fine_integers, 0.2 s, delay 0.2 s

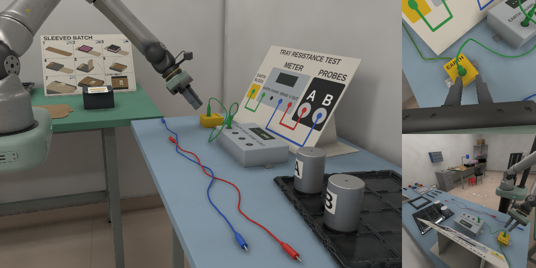R 611 164 878, 56 -32 -76, -54 -84 -5, 24. Camera 253 -1042 1192, 28 91 -32, 96 -29 0
61061,16385,87831,26972,-8148,10031,2362

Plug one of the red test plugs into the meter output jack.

58376,14365,88788,28179,-11185,7015,2362
